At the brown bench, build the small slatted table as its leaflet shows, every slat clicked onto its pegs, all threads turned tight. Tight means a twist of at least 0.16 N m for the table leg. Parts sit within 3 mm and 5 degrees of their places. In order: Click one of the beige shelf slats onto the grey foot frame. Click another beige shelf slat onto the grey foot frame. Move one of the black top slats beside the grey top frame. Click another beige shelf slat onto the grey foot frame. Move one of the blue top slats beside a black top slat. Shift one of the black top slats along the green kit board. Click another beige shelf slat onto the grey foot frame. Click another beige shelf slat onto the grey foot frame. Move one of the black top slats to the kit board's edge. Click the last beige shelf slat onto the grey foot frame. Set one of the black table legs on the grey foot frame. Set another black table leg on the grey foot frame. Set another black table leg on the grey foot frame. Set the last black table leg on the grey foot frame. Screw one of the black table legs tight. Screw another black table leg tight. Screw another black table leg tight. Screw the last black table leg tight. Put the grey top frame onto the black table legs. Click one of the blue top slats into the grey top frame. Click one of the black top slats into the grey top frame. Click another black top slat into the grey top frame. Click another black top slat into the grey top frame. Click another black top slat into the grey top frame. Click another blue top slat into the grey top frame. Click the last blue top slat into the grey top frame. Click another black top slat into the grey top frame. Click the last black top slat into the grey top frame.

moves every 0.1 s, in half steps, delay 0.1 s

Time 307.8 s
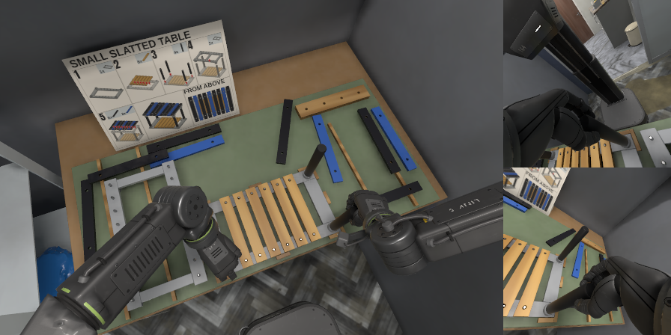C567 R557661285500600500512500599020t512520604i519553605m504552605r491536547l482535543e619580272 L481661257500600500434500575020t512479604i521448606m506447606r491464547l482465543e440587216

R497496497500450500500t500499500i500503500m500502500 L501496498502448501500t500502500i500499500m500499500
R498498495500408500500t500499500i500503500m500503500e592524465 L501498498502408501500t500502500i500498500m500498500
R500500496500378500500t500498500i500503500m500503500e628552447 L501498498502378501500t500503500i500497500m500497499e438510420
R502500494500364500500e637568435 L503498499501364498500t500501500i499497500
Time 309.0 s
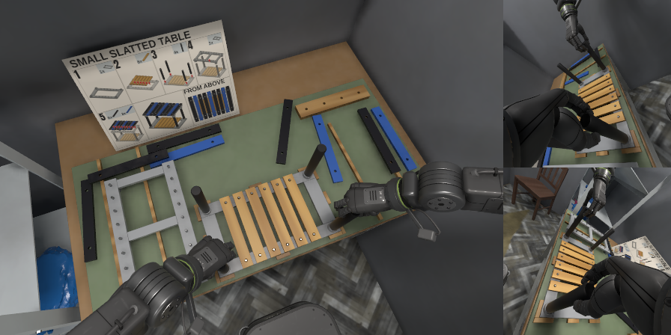C567 R556661285501600500400501505027t513519605i519558605m505558605r491535553l482533548e643588260 L481661258498600499430498428027t512481604i520441606m506441605r492467553l482467549e427578192

R498496495499416502500l500500501 L501498498501416498500r500500501l500500501
R498498493499398502500l500500501 L494498500502398501500
R498498495499380502500i501500500r500499501 L493496502504378501500r499499501
R499500496499366502500e404510552 L497496503504364501500e521540559
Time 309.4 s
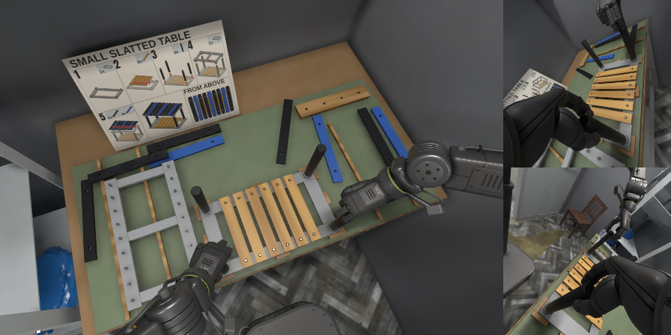C567 R556661284501600500411501455026t513519605i519558605m505558605r491534555l482533550e639592264 L481661257499600498473498404027t512481604i520441606m506441605r492467554l482467550e424586189

R501500496500360500500t499501500e389488553 L499496504504358501500r500499501e541508596
R501498496500358500500e374458552 L502498501502358501500e570456628
R501498496501368498500t499502499e368432541 L501498498501370503500e600404639
R503496499501408498500e397438524 L497496497502408505500e589406607
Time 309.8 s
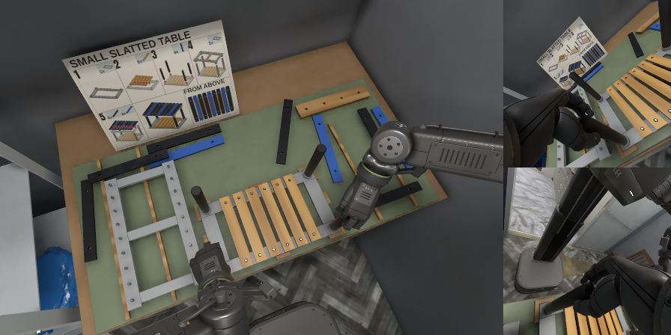C567 R556661284499600500469500405027t513519605i520558605m505558605r491534555l482533550e623592272 L481661258502600499550498413027t512481604i520441606m506441605r492466555l482467550e429589201

R504496499501450498500
Rt499502500 L495496496500480504500
Rt500500501 Lt500499500
hold
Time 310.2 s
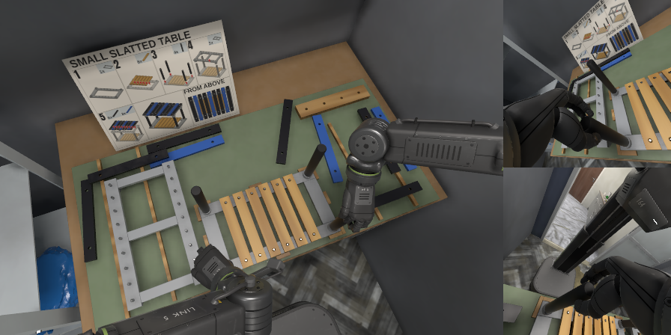C567 R557661284499600500500500400026t512520604i520558605m505558605r491534555l482533550e611584275 L481660258500600500574500433027t512481604i520441606m506441605r492466555l482467550e440578214

Rt501501500
hold
Lt501498500
R501500498 L501500498
hold
L501502498
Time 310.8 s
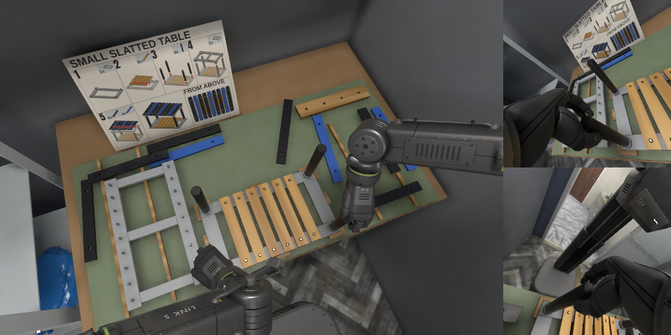C567 R557661284500600500500500400026t512520605i520558605m505558605r491534555l482533550e611584275 L481660258499600500574500433027t513481605i520441606m506441605r492466555l482467550e440577214

Rt501501499
Lt501497500
hold
Rm501499500 Li500502500
R500500496500502500500t500504500i500495500m501495500 L501500498500502500500t500499500i500506500m500505500e500494500
